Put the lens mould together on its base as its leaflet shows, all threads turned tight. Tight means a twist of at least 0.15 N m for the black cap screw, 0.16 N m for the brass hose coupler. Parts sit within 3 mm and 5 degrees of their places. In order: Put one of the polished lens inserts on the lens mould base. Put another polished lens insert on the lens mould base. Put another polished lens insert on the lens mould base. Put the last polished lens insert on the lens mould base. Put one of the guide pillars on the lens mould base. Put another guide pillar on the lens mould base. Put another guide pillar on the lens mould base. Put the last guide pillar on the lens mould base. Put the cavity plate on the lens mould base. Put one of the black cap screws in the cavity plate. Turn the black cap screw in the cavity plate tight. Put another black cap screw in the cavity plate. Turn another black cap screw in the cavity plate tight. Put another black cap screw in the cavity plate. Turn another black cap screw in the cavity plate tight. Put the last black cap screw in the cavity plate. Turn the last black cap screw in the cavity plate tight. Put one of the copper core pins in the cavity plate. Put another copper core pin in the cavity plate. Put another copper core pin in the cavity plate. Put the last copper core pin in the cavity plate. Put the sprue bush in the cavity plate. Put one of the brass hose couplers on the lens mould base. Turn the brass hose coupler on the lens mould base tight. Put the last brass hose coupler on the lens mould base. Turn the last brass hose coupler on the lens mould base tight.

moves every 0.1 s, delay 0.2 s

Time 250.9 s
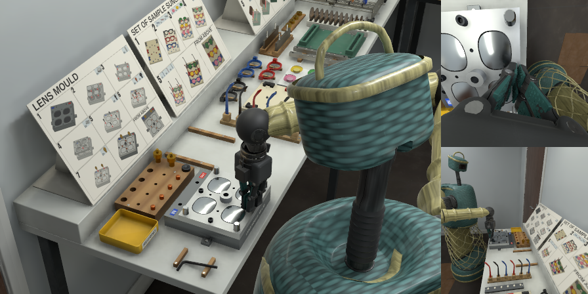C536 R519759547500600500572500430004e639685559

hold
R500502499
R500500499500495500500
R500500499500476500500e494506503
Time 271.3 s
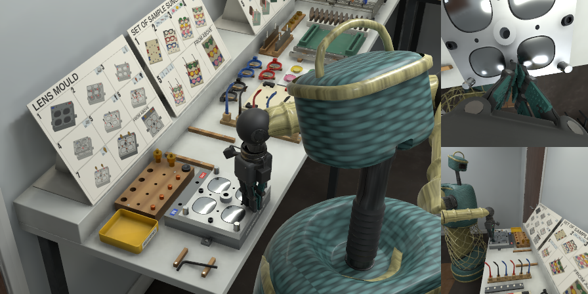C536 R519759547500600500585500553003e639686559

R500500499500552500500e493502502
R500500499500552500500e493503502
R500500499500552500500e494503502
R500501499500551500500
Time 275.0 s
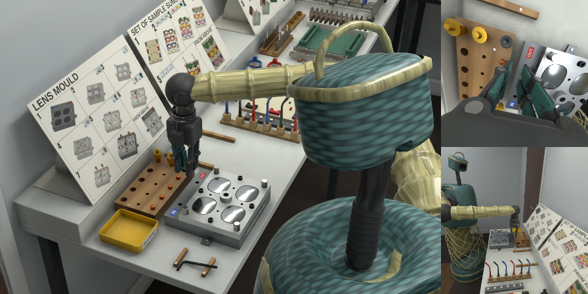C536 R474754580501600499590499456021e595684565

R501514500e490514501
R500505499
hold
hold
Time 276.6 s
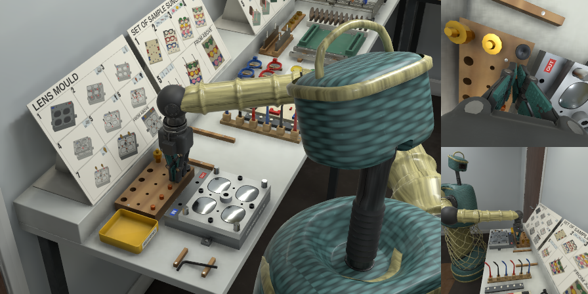C536 R469764583500600501591500459004e590689565

R501475498e494495499
R506465493e500491499
R512466486e506489499
R522475477e515493500
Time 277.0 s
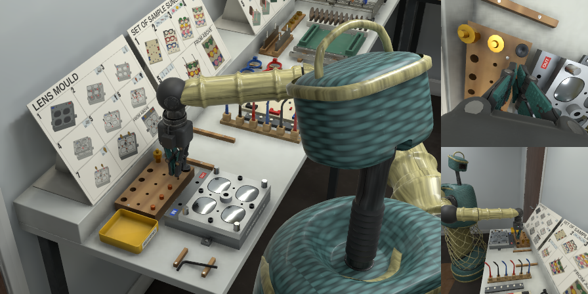C536 R470757583500600501591501459004e590686565

R532488467e525497500
R536496463e528501500
R535498463e526501499
R529502469e520503499
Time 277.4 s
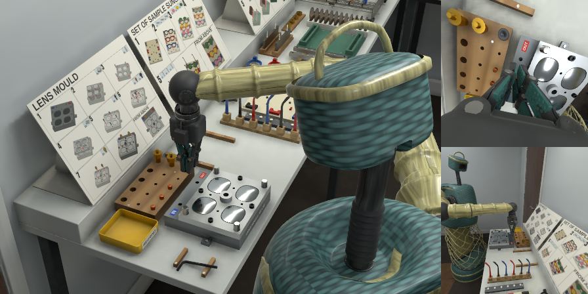C536 R480748572499600502591501459004e600681565

R523506476e513507500
R513512485e504512502
R506516493
R501513497
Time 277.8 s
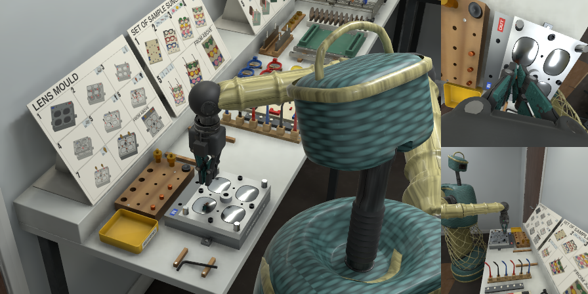C536 R492749561499600501591501459004e613680564

hold
hold
hold
hold
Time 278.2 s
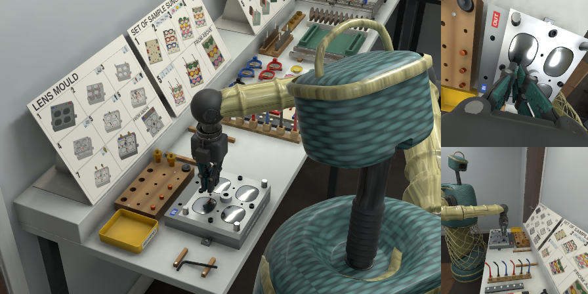C536 R492753560500600501591500459004e613682564

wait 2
R501503499
R500506499
R500507499
R500506499
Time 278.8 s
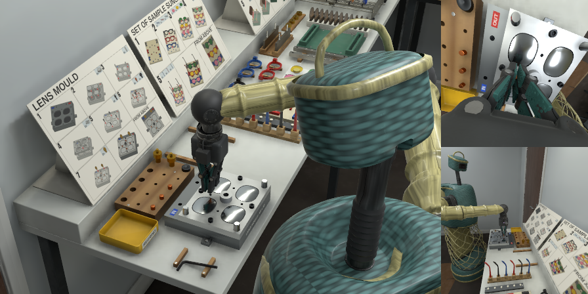C536 R492754560500600501591500459004e614682564

R500504499
hold
hold
hold
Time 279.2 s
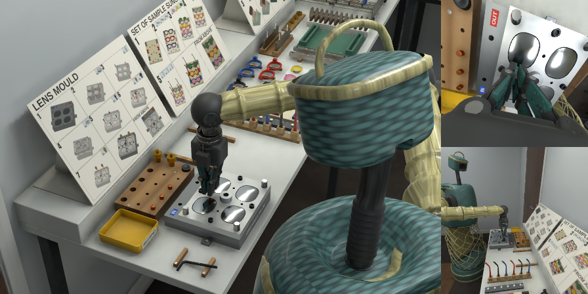C536 R492756560500600500591500459004e613683565

R501506499
R501511499
R500509499
R500504499
hold
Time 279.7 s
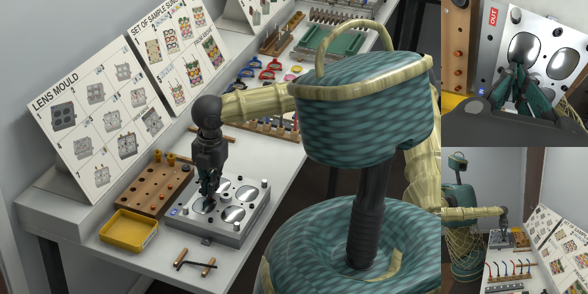C536 R492758560500600500591500459004e613684565

hold
R500502499500500500510
hold
hold
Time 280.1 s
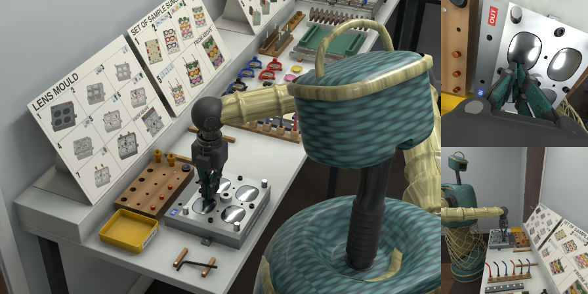C536 R492759560500600501591500459005e613684565

hold
hold
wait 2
R496489501e490503501
R489480504e484499501
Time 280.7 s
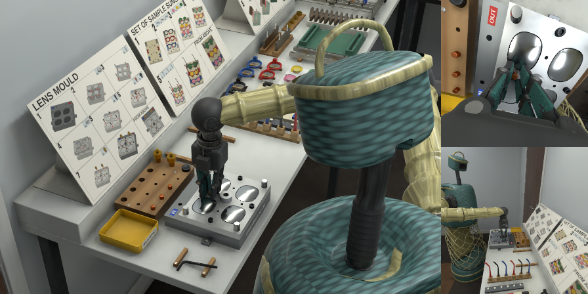C536 R492759560500600501591500459016e613684565

R475484511e469499502
R462494517500500500506e455504503
R455501519e448507502
R456502519500501500500e449507500
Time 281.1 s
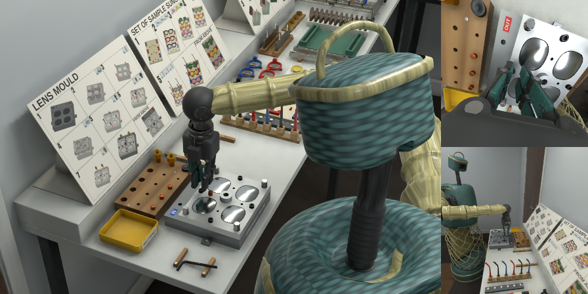C536 R485753564500600500591500459016e608683565

R463506516e455510499
R472510513e463513499
R484517507e476517500
R495518502
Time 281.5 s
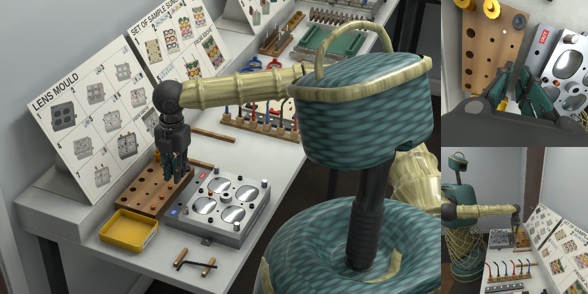C536 R467755572501600499591499458019e590683565

R500513498
hold
hold
R501500500
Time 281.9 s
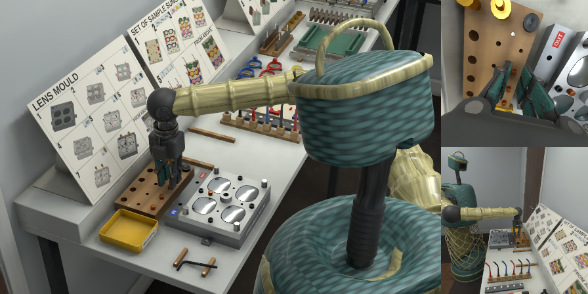C536 R464761573500600500591500458022e585687565

R501500500
hold
hold
R500507498
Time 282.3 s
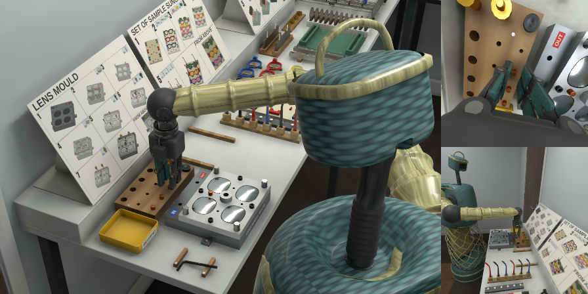C536 R464761573500600500591500458022e586687565

R501513498500499500478
R501511498
R500504499500500500500
hold
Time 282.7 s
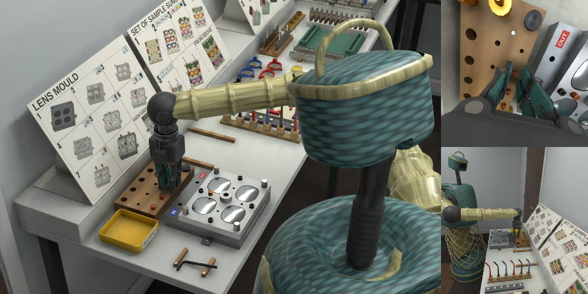C536 R464764573500600500591500459010e585688565

hold
hold
R501489499e494502499
R501476499e495497499
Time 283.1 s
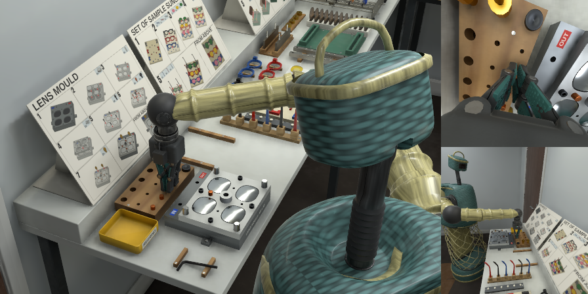C536 R464764573500600500591500459004e585688565

R505465497e499491499
R512463493e506486499
R527475486e520491500
R540488481e532497501
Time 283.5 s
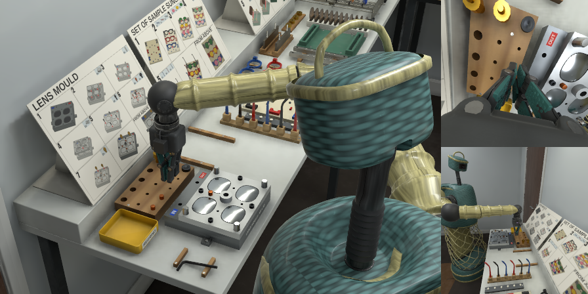C536 R466753572500600500591500459004e587684565

R547496478e538502501
R548498477e538504500
R547500477e538506499
R547501477e537505497
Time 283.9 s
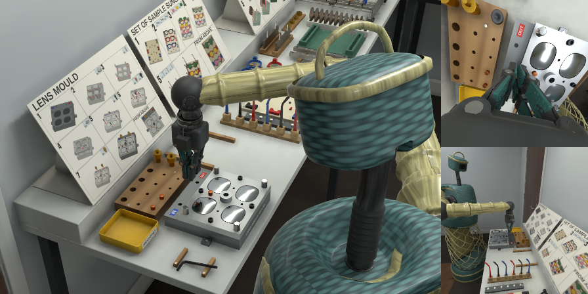C536 R483748564499600501591501459004e602680565

R546501477e537505496
R544501478e535506495
R537502482e528506495
R528506485
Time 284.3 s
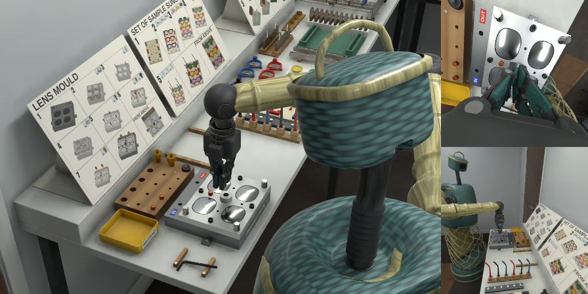C536 R502748555499600501591501459004e622680563

R516512491
R507516496
R502512498
hold
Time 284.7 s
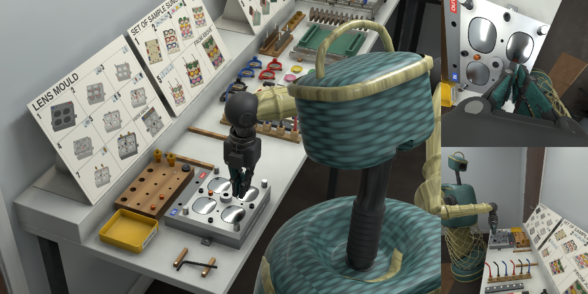C536 R512751550500600500591500459004e633681561

hold
R500500499
hold
hold
hold
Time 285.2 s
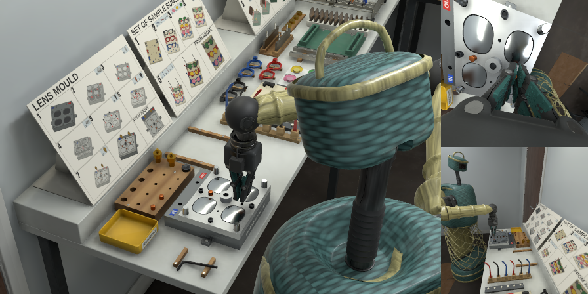C536 R513753550500600500591500459004e633682561

R500503498
R499506499
R499508499e493509503
R500507499e494510503
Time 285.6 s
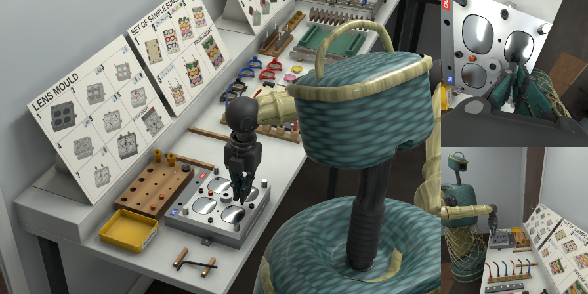C536 R513754550500600500591500459004e633682561

R501505499
hold
hold
hold
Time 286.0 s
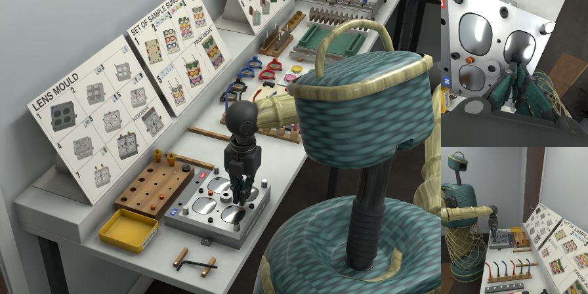C536 R513756550500600500591500459004e633684561

R500506498
R500511498
R500509499
hold
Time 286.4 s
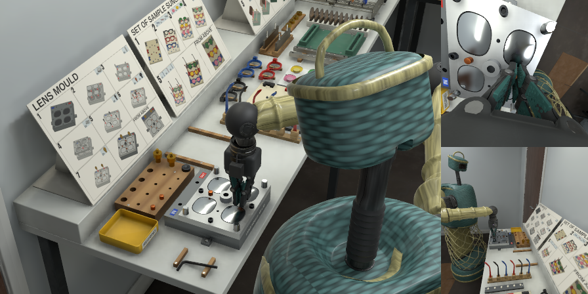C536 R513758550500600500591500459004e633684561

hold
R500502499500500500510
hold
hold
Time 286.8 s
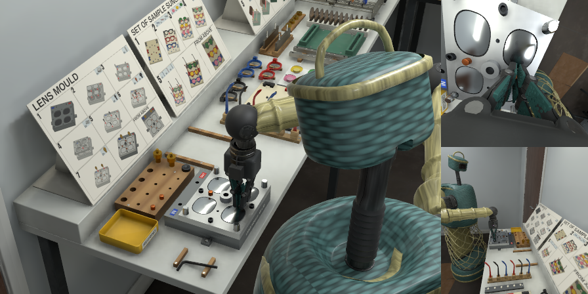C536 R513759550500600500591500459004e633685561

hold
hold
hold
R495489500
R486481502e481496504
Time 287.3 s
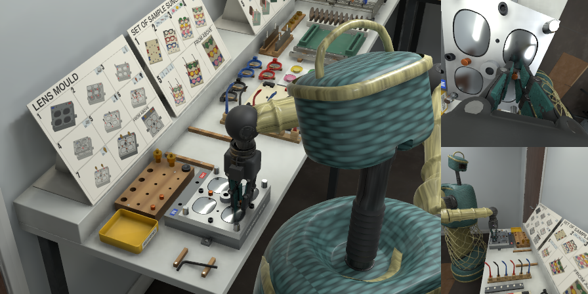C536 R513759550500600500591500459016e633685561

R470485505e465497507
R457496509500500500506e452503510
R450500511e445502509
R450501510e443502507
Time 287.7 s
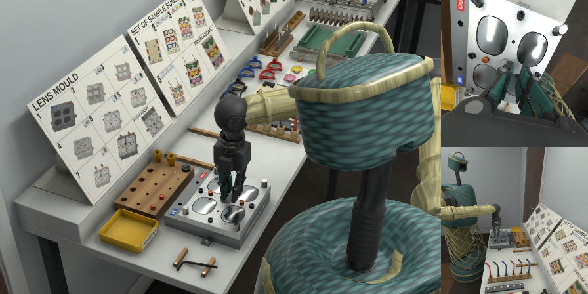C536 R504754552500600500591500459016e627683562

R451500510501500500500e444505505
R450500510e445506503
R450501510e447509501
R452501510e449509499
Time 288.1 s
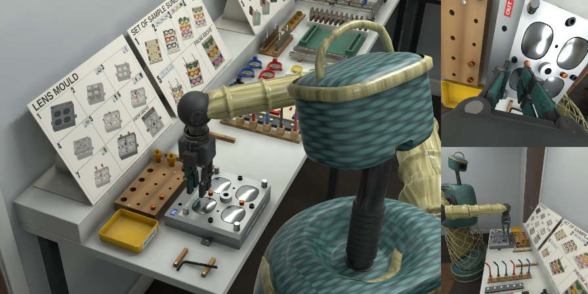C536 R482754557501600499591499459022e605682565

R459505509e454511498
R467511507
R481517504
R494519501
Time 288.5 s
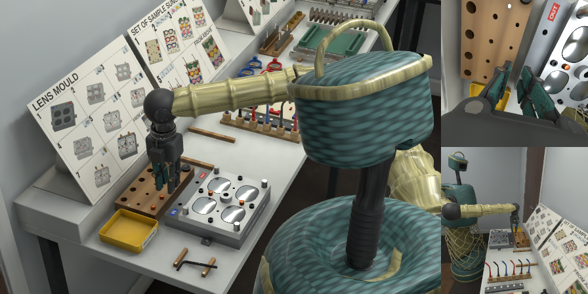C536 R463755562501600499591499459022e585684565

R500513499
hold
hold
R501500499
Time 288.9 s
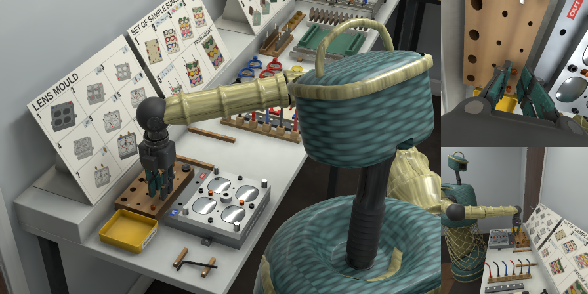C536 R459761562500600500591499459022e580686564

hold
hold
hold
hold
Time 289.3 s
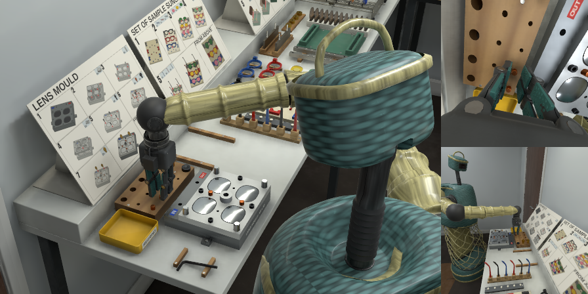C536 R459761562500600500591500459022e580686564

R500507499
R501513500500500500478e493515500
R501511499
hold
hold
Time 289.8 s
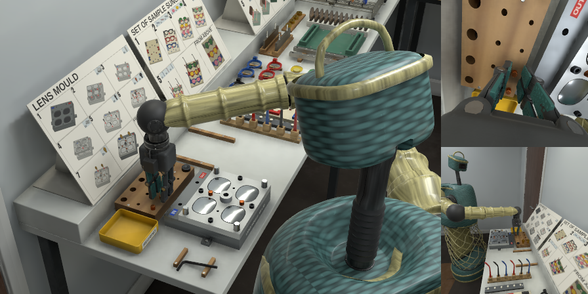C536 R459764562500600500591500459022e580688564

hold
hold
R500487500
R502473500e497493499
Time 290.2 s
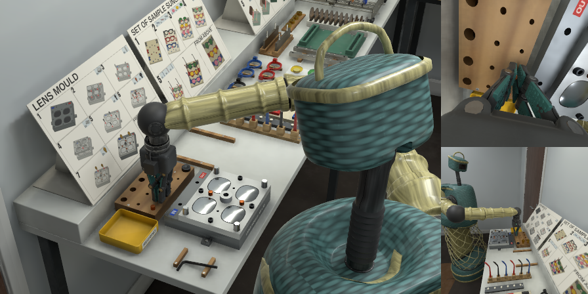C536 R460764562500600500591500459005e580688564

R510464499e506490500
R521467500e516491501
R537477502e530493502
R549491503e542501503
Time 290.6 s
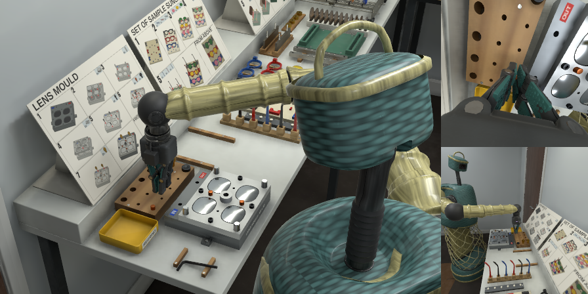C536 R461755562500600500591500459004e583684564

R555497504e547505502
R555499503e547506500
R555499503e547504497
R553499503e544506496
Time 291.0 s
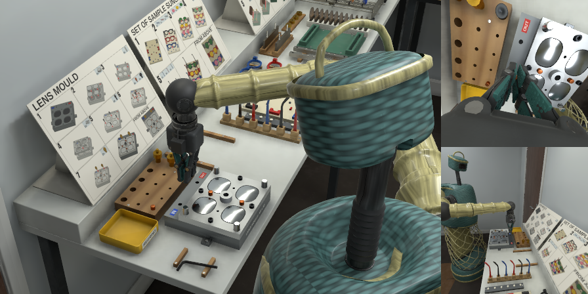C536 R480749564500600501591501459004e602681565

R546501502e536508496
R536505502
R521513501
R509516499
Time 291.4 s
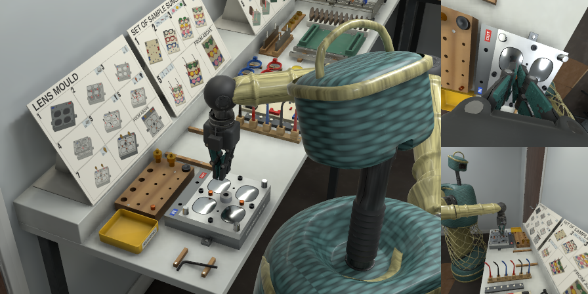C536 R502748566499600500591501459004e624681563

R502512499
hold
hold
hold
